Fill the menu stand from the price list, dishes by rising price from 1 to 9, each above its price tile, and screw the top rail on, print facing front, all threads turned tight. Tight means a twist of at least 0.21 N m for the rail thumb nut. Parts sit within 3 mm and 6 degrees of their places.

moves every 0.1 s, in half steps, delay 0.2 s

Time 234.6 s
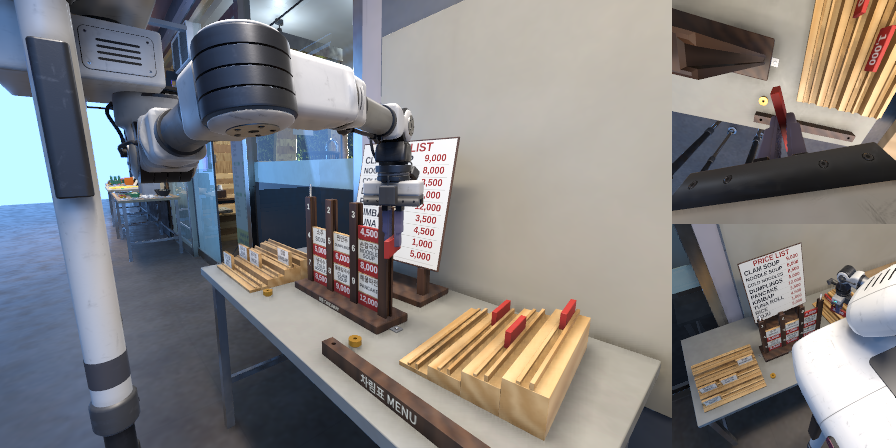C510 R528536410501600500592499461009e480476333

R447428605501440502500
R456428609500440500500
R466428613500442500500
R471428614502444500500
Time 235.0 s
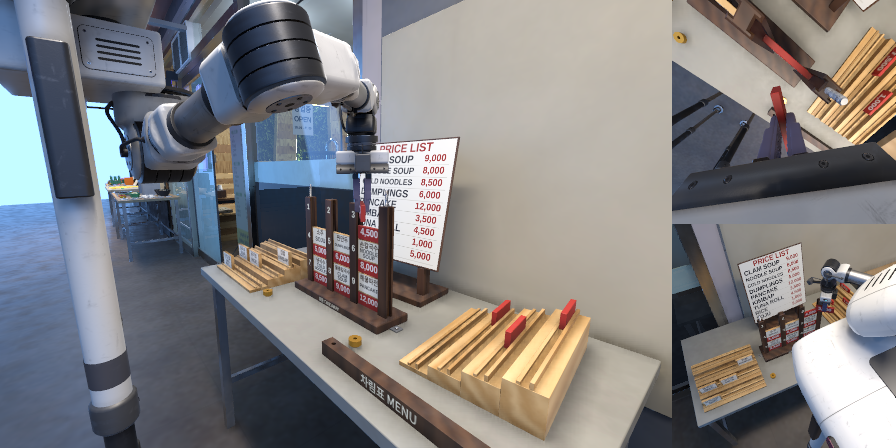C510 R514521428500600500600500502009e487468343

R479430618502444500500
R483442615500446500500
R487490591500458500500
R492542560500472500500
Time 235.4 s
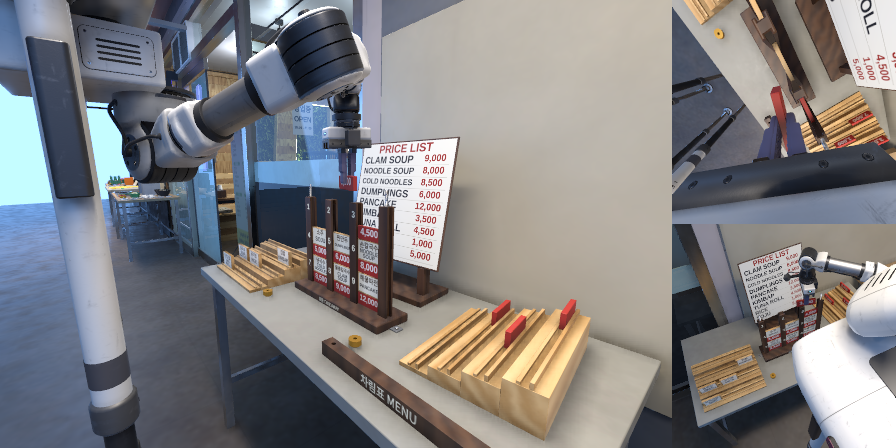C510 R508506451500600500591500541009e498462362

R498562528502486500500
R500550510
R500526500
R500510498
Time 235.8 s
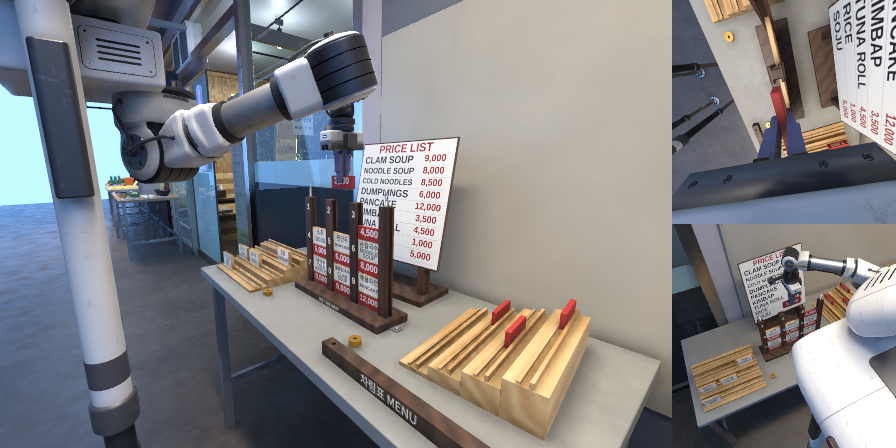C510 R506510465500600500580500560009e504464376

hold
hold
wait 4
R500506500493500494500
R500512500488500491500
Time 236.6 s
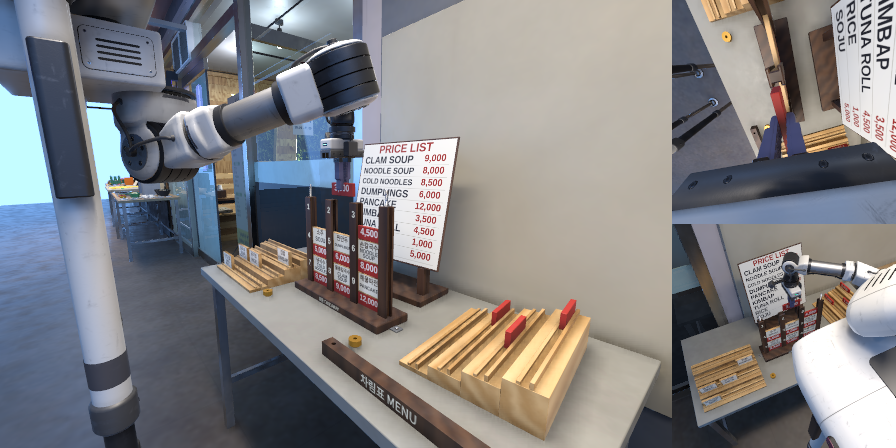C510 R506513465500600500580500560009e505465375

R500516502488500491500
R500518502493500494500
R498518501
R497518503501500502500
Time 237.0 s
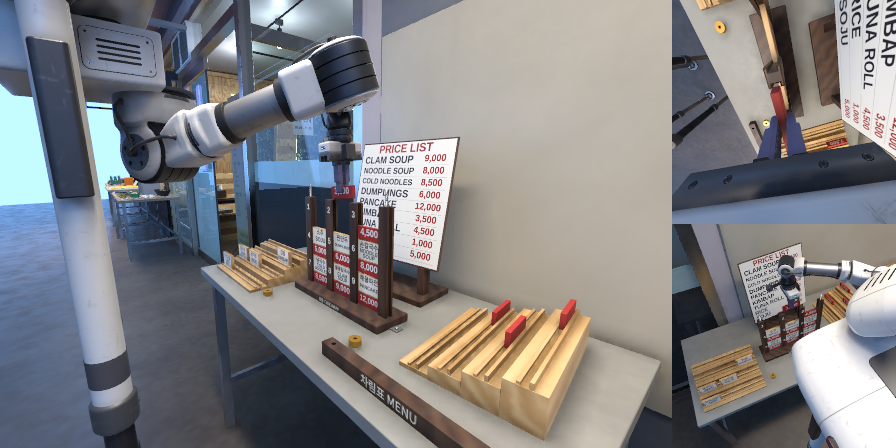C510 R506516465505600494580500560009e505463378

R500526502509500506500
R502536499514500509500
R500542498
R500538498
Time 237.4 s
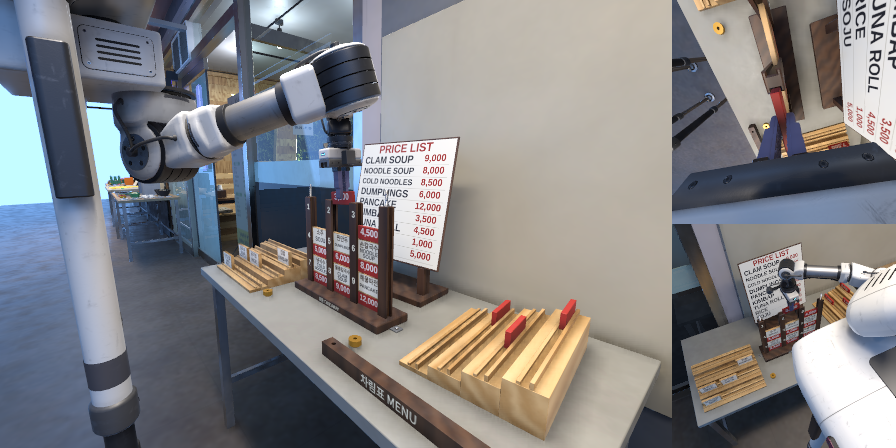C510 R506520465503600497580500560009e505465378

R500524500500500500500
hold
hold
hold
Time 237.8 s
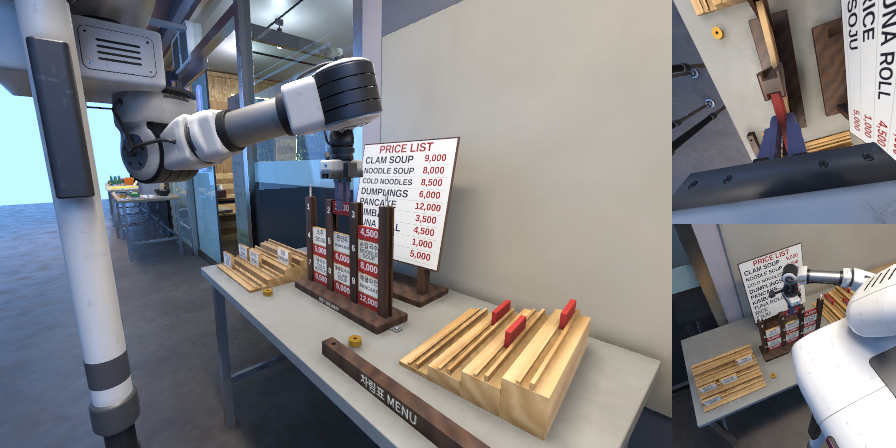C510 R506527465500600500580500560009e506471375

hold
R500512500
R500526500
R500548500
R500560500
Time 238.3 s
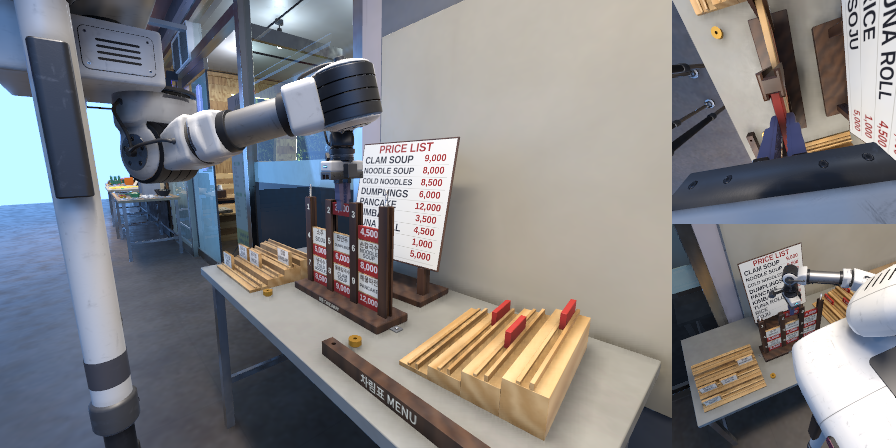C510 R506527465501600500580500560009e506471375

R500556498
R500538500
R500520500
hold
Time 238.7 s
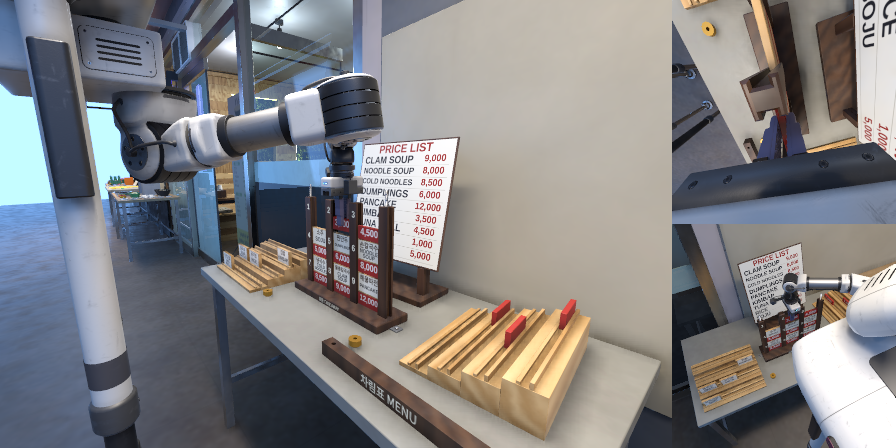C510 R506539465500600500580500560009e507476375

hold
R500500500500500500522
hold
hold
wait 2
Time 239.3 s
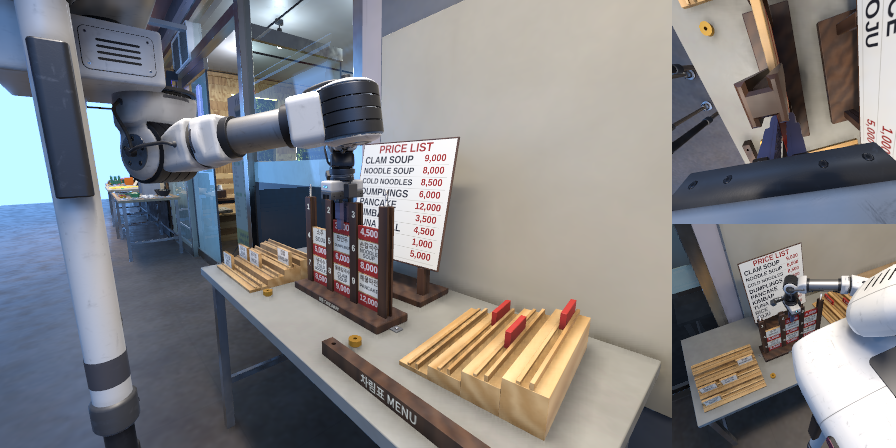C510 R506540465500600500580500560009e507478375

hold
hold
hold
R502484500
R500462500
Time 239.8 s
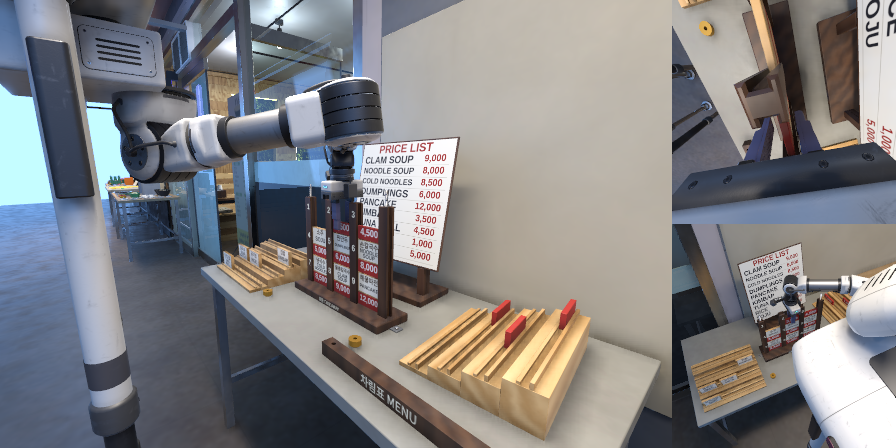C510 R506540465500600500580500560031e507478375

R500426500
R500396500
R504374499500502500500
R514376493500506502500
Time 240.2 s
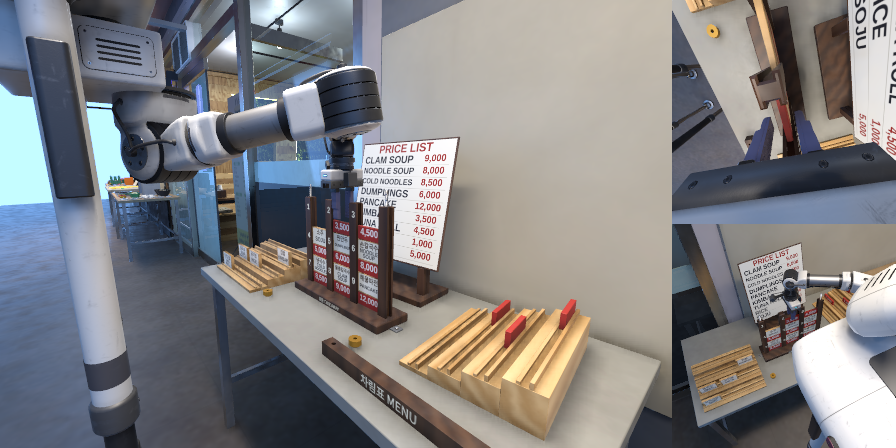C510 R506530465500600500580500560031e506474375

R551424475500520502500
R590482457500534500500
R616530445500544500500
R618550443500544500500
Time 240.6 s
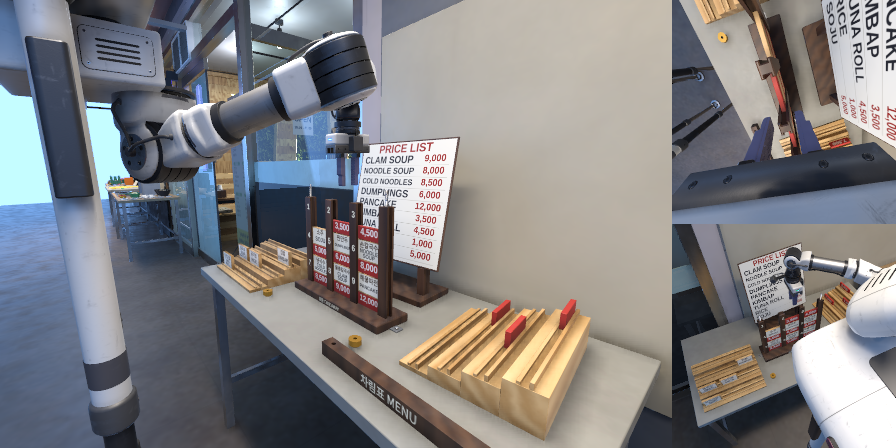C510 R512510462500600500585500553031e504464374

R614558440500544500500
R613560438500546498500
R610560431500548498500
R605562426499548498500
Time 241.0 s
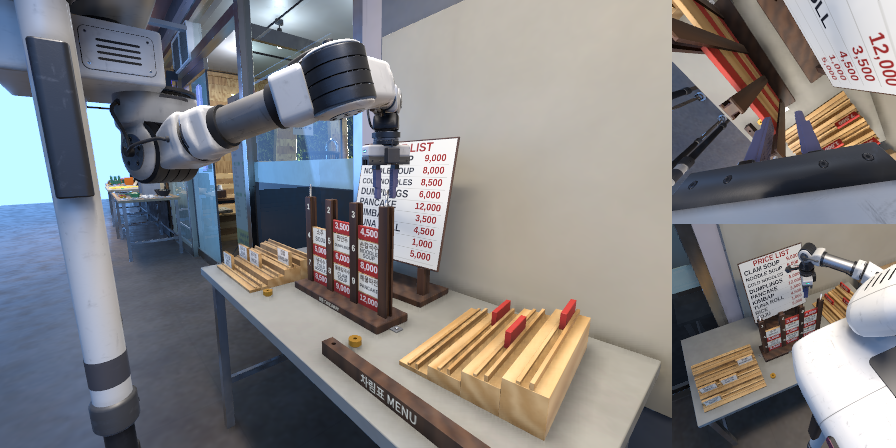C510 R535520451499600500597501525031e503468368

R601562421499548498500
R596564415500548500500
R591564410500548498500
R584564404500548498500
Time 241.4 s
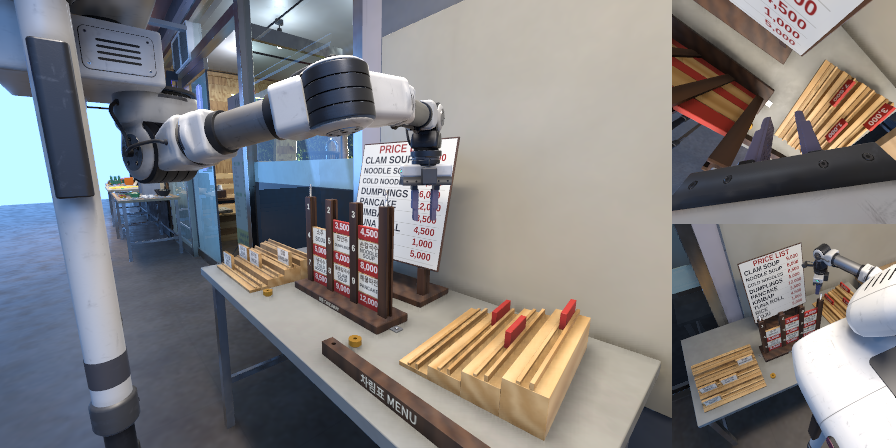C510 R556532436500600500600500492031e503474364

R576562401500548498500
R572562395500548500500
R566562392500548498500
R562564393499548498500
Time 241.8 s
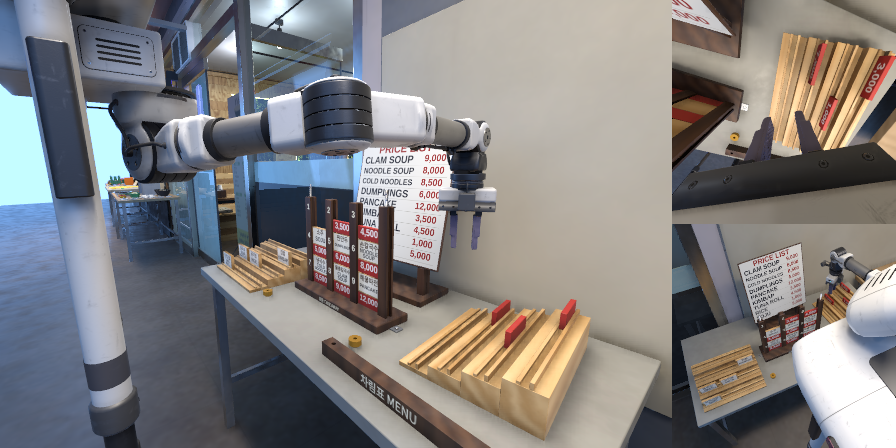C510 R573545417499600500591501459031e502481361

R553568404499544498500
R545572422500536500500
R528564451500522500500
R513550478
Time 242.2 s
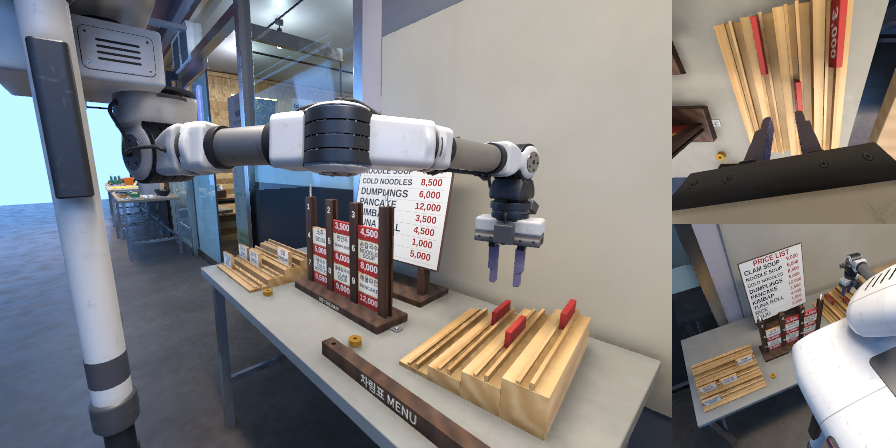C510 R583556399500600500576500435031e502488361

R503526497
hold
hold
R500500500
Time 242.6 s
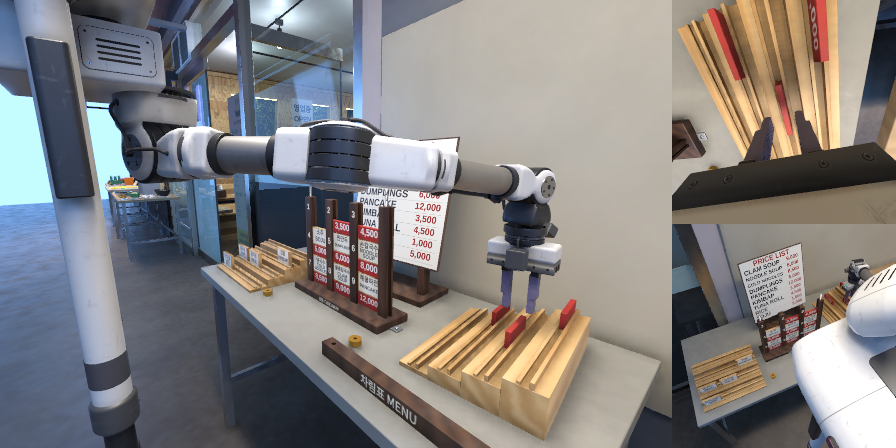C510 R587567392499600500569500428031e503494363

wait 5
R500512500
R499524498500502500500
R499542496
R499552496
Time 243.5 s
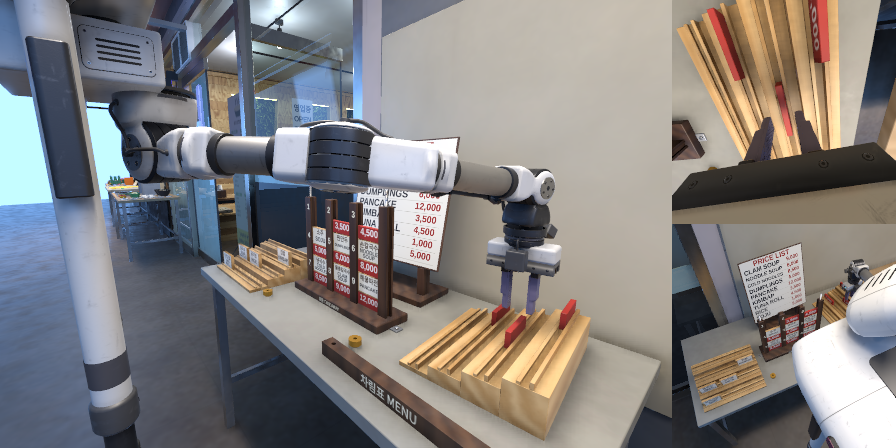C510 R587568392500600500569500428031e503494363

R500550498
R500536500
R500516500
R500506500
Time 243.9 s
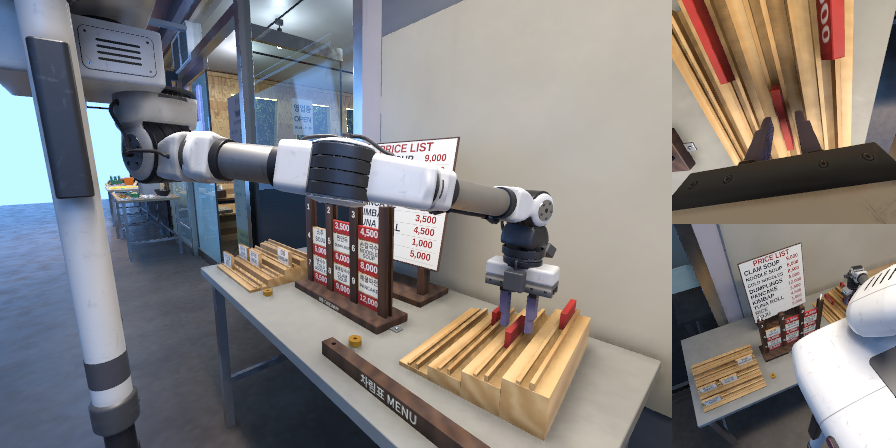C510 R587578392499600500569500427031e503499364

hold
hold
hold
R500500500500500500469
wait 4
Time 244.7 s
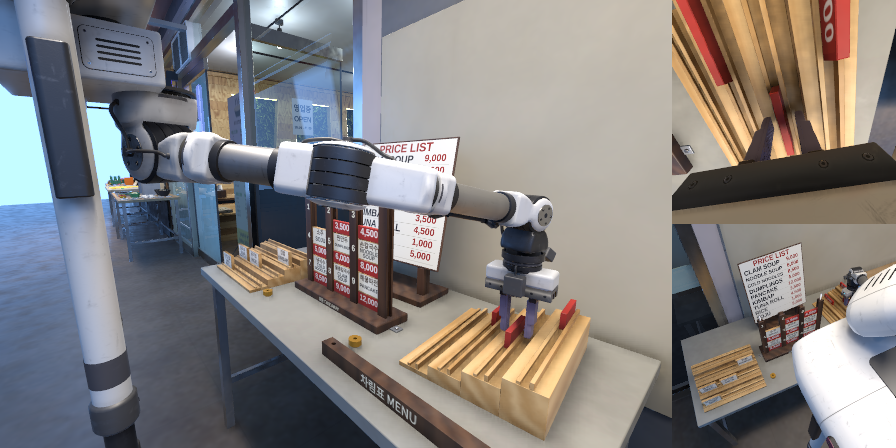C510 R587579392500600500569500428031e503500364

hold
R500500500
hold
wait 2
R500484500
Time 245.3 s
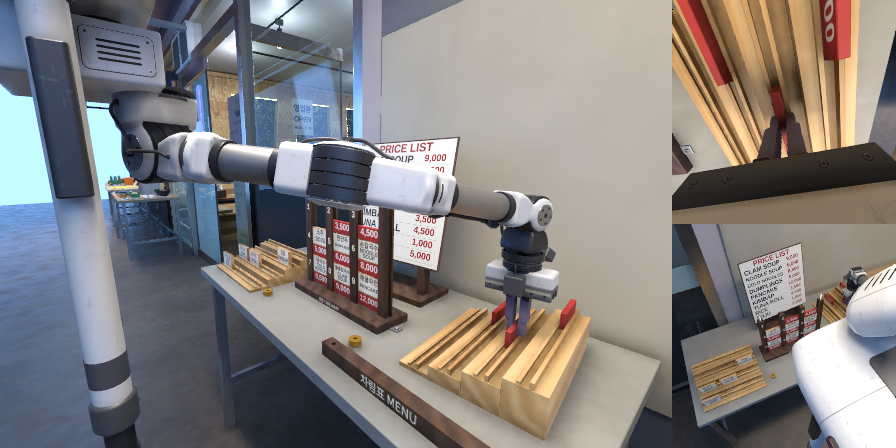C510 R587579392500600500569500428009e503500364

R498462501
R491428514500494500500e496468483
R480406532500488500500
R465404562500478500500
R449418589500468500500
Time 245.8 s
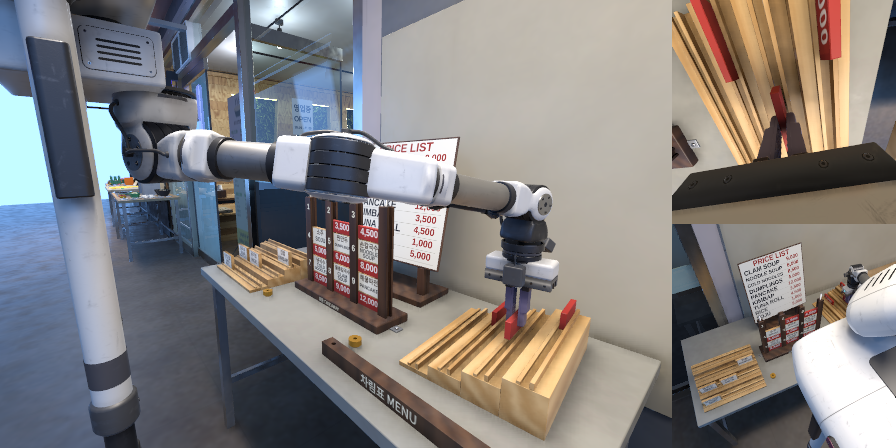C510 R586572393500600500570500428009e503497362

R436432606500462502500
R435438610500460502500
R433440612500460502500
R433440612501460502500
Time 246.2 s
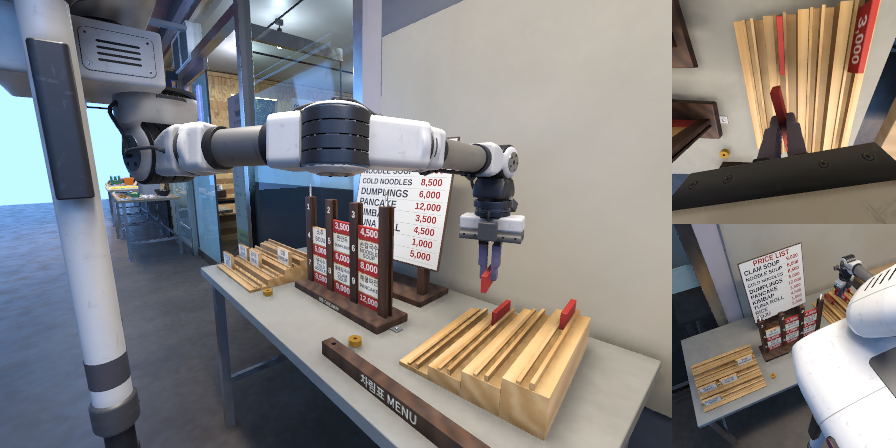C510 R577555408501600500582499443009e502487359

R430438609502460500500
R424440606500460500500
R419440600500460500500
R414440597500460502500
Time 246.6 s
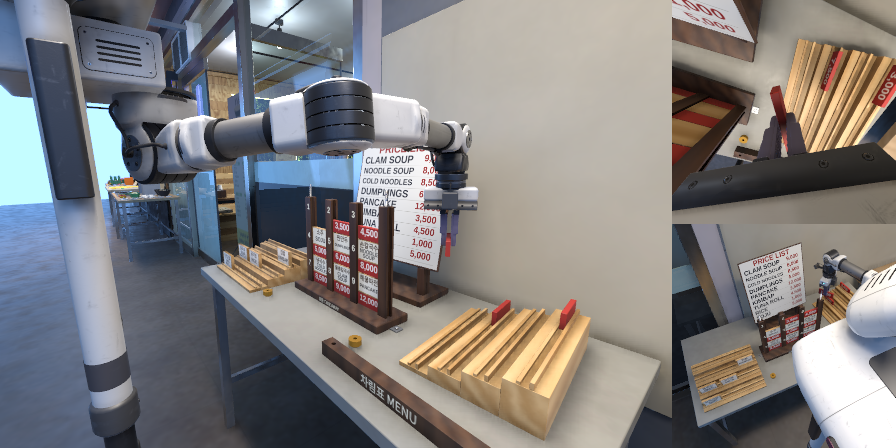C510 R565544427500600500594500465009e503480363

R411438592500462502500
R406440587500462502500e510474537
R401440582500462502500
R398442577501460502500
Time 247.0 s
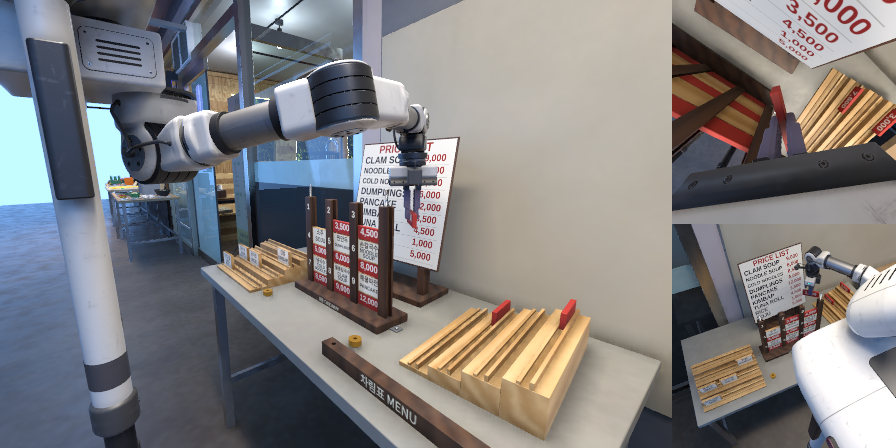C510 R546530449500600500600500496009e504473370

R395442574502462500500
R391442571500462500500
R388442568500462500500
R388444566500462502500
